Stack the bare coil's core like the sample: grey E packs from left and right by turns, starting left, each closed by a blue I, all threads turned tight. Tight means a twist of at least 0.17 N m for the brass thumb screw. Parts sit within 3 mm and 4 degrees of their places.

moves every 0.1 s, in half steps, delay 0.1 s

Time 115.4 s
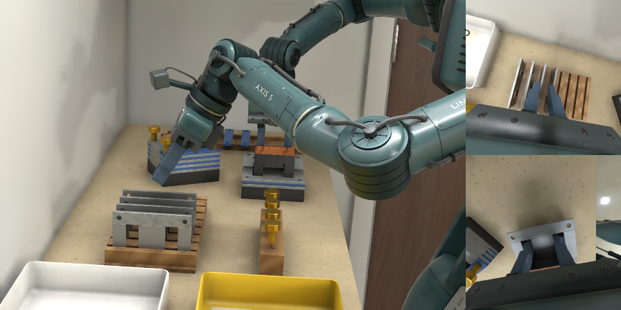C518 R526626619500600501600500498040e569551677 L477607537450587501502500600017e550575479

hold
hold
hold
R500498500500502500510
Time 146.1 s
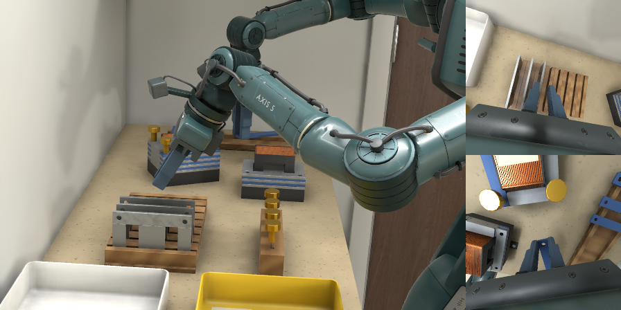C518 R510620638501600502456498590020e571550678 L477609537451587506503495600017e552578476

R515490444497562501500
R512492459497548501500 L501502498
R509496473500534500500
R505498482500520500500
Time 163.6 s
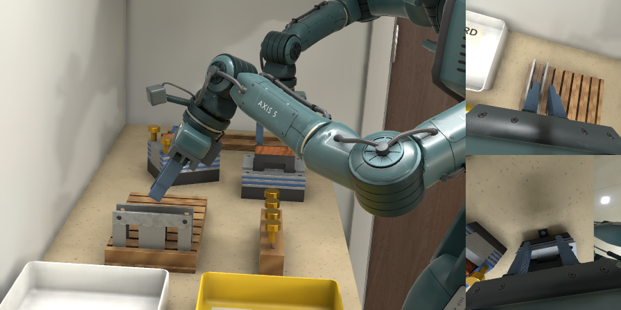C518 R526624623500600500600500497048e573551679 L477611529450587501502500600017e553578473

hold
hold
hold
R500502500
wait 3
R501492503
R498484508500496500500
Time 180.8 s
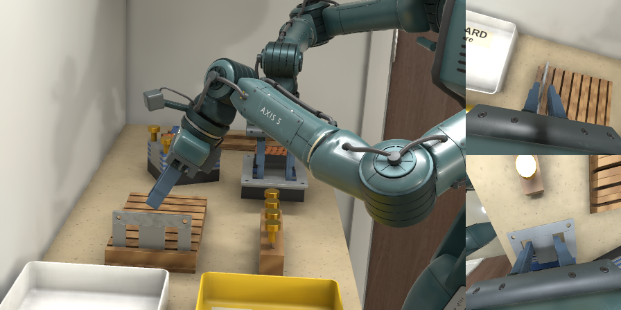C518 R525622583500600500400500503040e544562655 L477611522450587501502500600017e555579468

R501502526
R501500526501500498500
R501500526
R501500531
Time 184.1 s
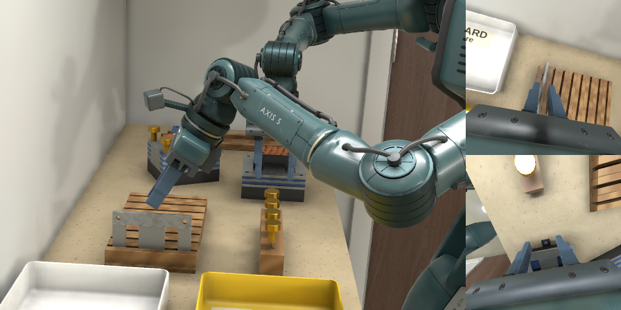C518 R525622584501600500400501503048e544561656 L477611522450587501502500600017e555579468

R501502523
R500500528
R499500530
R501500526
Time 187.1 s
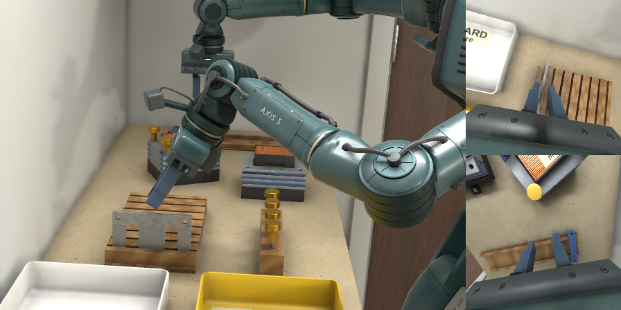C518 R487612664500600499400500503032e560550672 L477611522450587501502500600017e555579468

R472548553
R484558528
R495558509
R500546500
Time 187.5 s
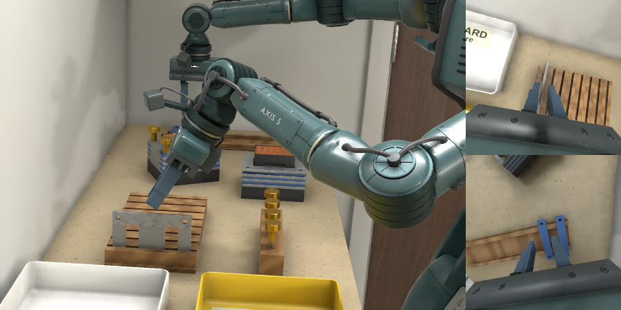C518 R482621673500600499400500503032e556554669 L477611522450587501502500600017e555579468

R500528500
hold
hold
R500500500
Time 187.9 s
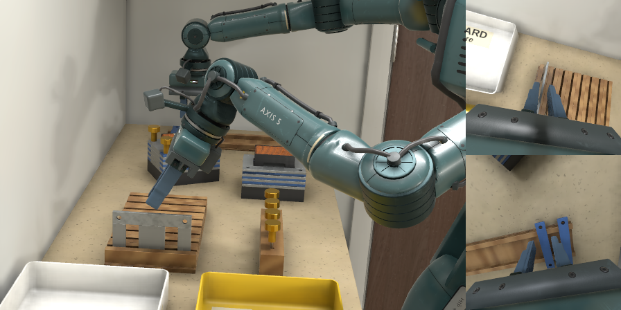C518 R482628673500600500400500503032e555556668 L477611522450587501502500600017e555579468

hold
L500502500
R499502493 L500508500
R499506486503500499500 L500520500
R499512477504500500500 L500534500e505506498
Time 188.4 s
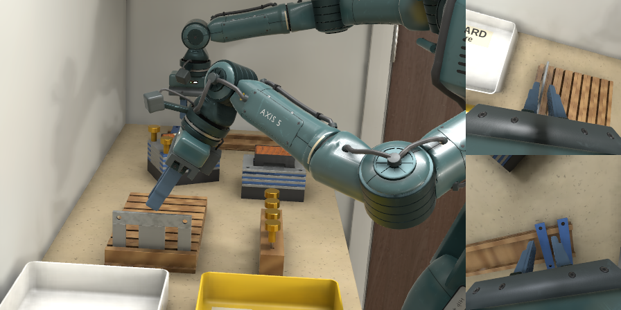C518 R482628673500600500400500503032e555556668 L477612522450587501502500600017e555580468

R498516471504500500500 L500542500
R499516474 L500538500
R499516481503500499500 L500528500
R500512491
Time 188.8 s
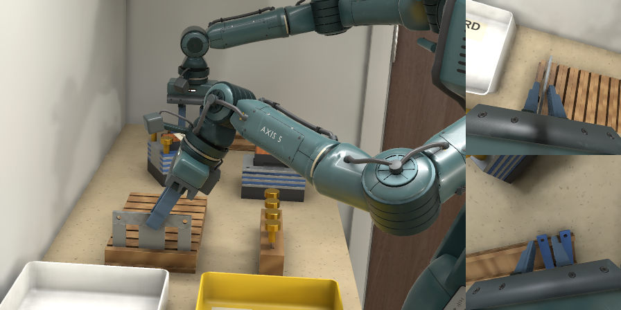C518 R482631667500600503400500503032e555557667 L477620522450587501502500600017e557582468

R500508496 L500502500
hold
hold
R500500500500500500478 L500500500500500500483
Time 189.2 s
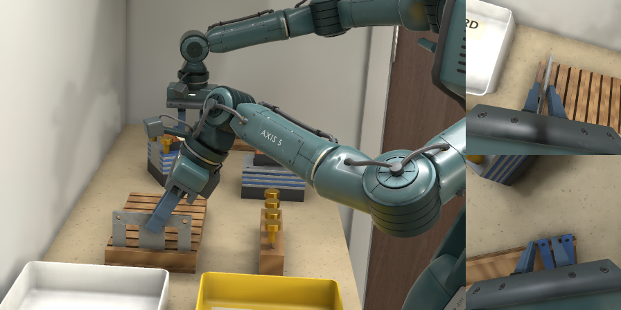C518 R482633666500600504400500503032e554558667 L477621522450587501502500600017e557582468

hold
hold
hold
hold
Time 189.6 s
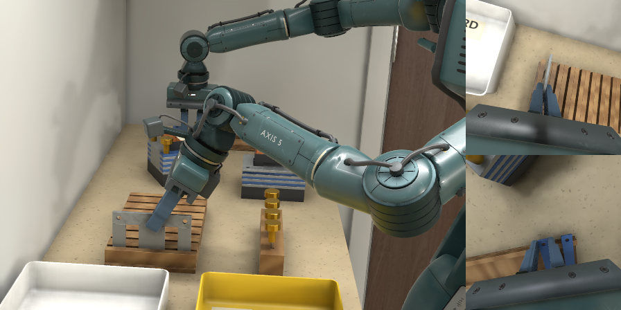C518 R482633666500600504400500503020e554558667 L477621522450587501502500600005e557582468

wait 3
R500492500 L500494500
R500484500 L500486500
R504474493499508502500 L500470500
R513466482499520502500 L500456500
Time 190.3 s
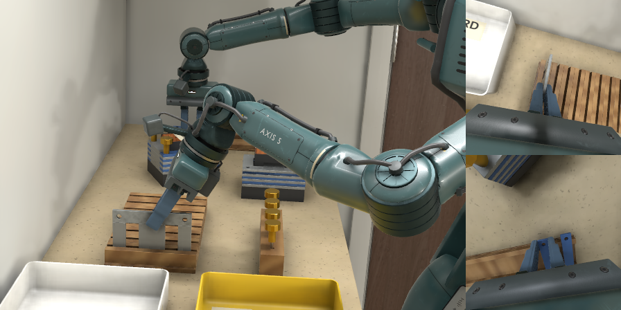C518 R482631666500600503400500503020e555557667 L477619522450587501502500600005e557582468

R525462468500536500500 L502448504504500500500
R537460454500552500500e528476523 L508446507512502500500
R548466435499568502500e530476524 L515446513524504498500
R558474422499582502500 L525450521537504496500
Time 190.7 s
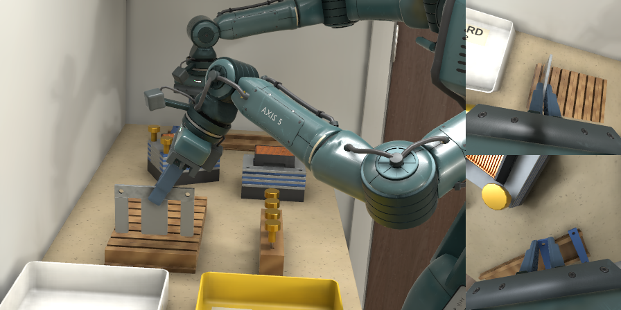C518 R488623658500600503406499534020e559554671 L478609523451587507503494600005e556579467

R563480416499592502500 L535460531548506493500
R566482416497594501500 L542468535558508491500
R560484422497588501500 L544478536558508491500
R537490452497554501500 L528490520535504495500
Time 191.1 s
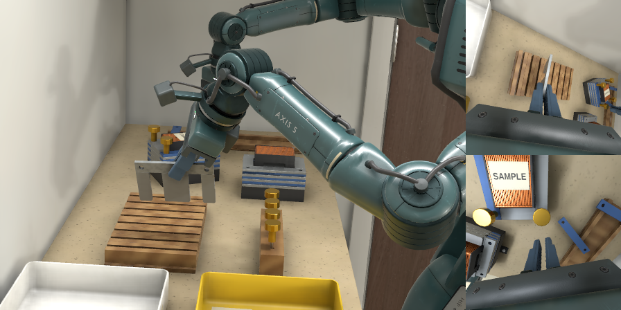C518 R501618641500600503446498584010e566551675 L486601529457580541506457590005e561583462

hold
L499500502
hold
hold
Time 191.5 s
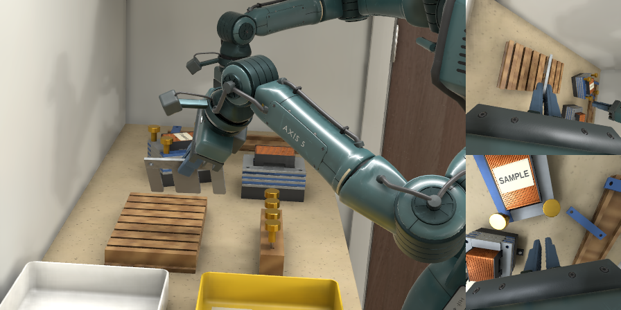C518 R504618637500600502460499592010e567551676 L488600531459577549507449585005e564587460

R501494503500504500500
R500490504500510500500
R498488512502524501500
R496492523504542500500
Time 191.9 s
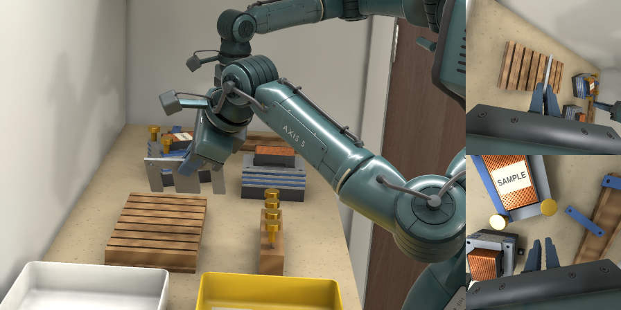C518 R504616638501600502465499594010e567550676 L488600531459577549507449586005e564587460

R496498535506564501500
R496502544505580503523
R496506548507588504500
R495510550507590504500
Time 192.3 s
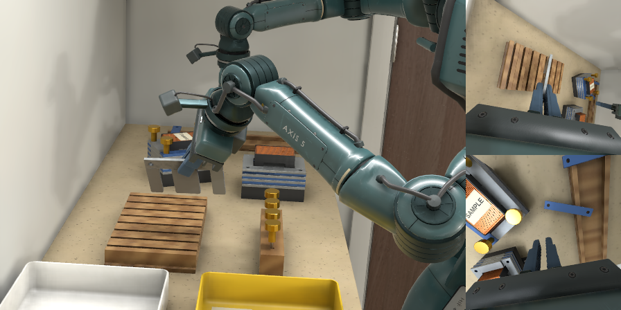C518 R503616645501600505514495599016e569550677 L488600531459577549507449586005e564587460

R494512547508590507500
R495510550508592509500
R495510550508592509500
R495510550506592510500
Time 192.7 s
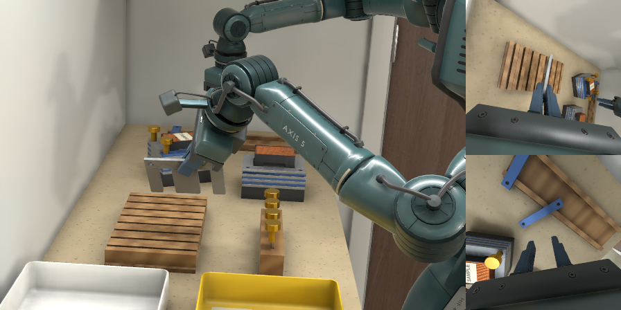C518 R502618657502599511579492561033e570550677 L488600531459577549507449586005e564587460

R494510547507590513500
R493510549508590514500
R494512547507588513500e502498501
R494514543507584513500e500496500
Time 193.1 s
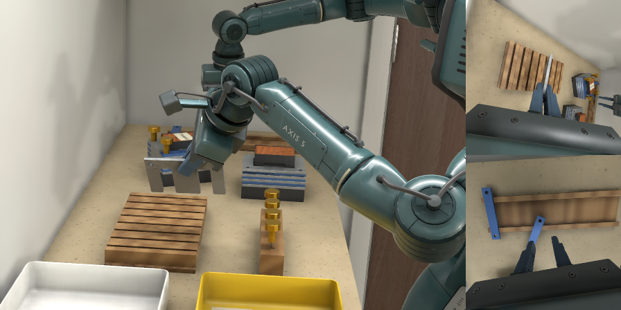C518 R501621668501599515600499499033e571551678 L488600531459577549507449586005e564587460

R495516536507570513500
R498520529504552509500
R499518518503530506500
R501514507502514504500
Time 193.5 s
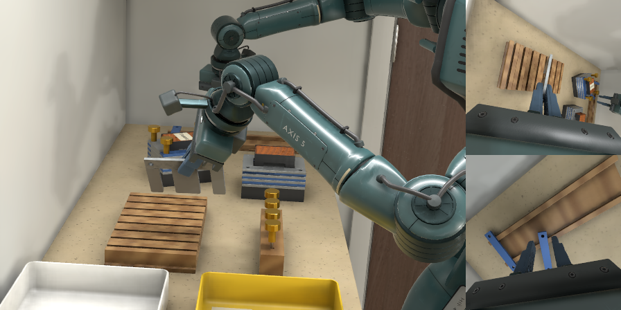C518 R500624674501599517592506461033e571551678 L488600531459577549507449586005e564587460

R499508502
hold
hold
hold
R502506501499500502500
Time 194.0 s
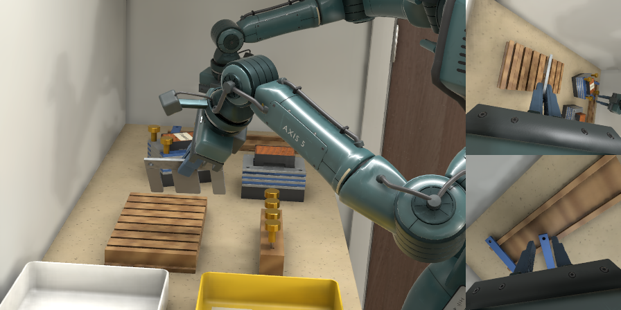C518 R500626674501598518590507458033e571551677 L488600531459577549507449586005e564587460

R501514503498500503500
R502524505499498506500
R502528505498498508500
R501520503
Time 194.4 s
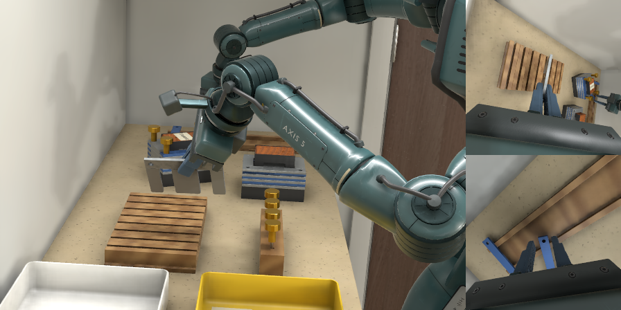C518 R500630675497598517590510458033e571552678 L488600531459577549507449586005e564587460

R501510503
R499504502
R500502500
hold
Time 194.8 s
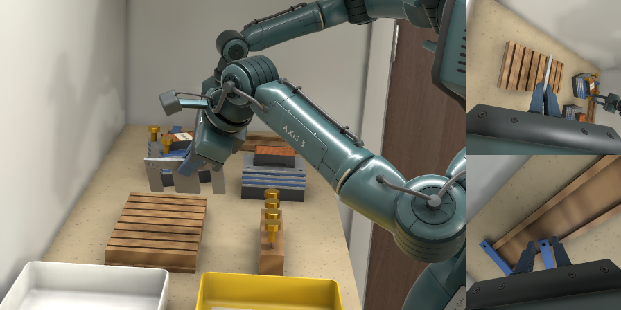C518 R500632675496599516590511458033e572552678 L488600531459577549507449586005e564587460

R500500500500500500478
hold
hold
hold
hold
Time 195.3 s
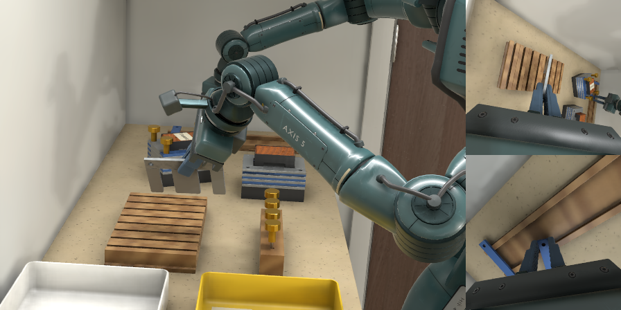C518 R500632675496599516590511458020e572552678 L488600531459577549507449586005e564587460

hold
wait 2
R500492500 L505498503507500499500
R501482498500498500500 L511496509514502499500
R502472492502490501500 L523496516524504498500
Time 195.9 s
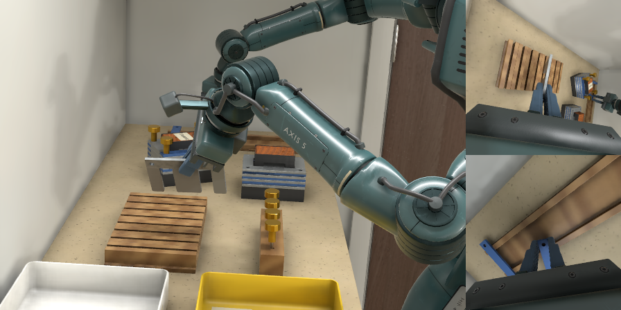C518 R500631675496599517590511458020e572552678 L488600532459575552506446584005e565587460

R504468481501480498500 L533494523535504495500
R508464465502462497500 L541492530545506493500
R511462451500446496500 L545492535553508491500
R515470437501428494500 L548490534555508492500
